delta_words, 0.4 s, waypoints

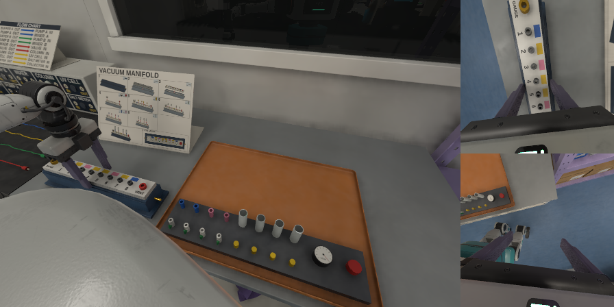R 394 126 -105, 0 100 0, 77 0 -64, 128. L -414 455 407, -1 100 0, 30 0 95, 69. Base. Head 40 42. Camera 530, 0 67 74, 100 0 0

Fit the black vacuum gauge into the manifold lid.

R right 0 L right 7 up 30 near 2 tipaway 0 B500500500
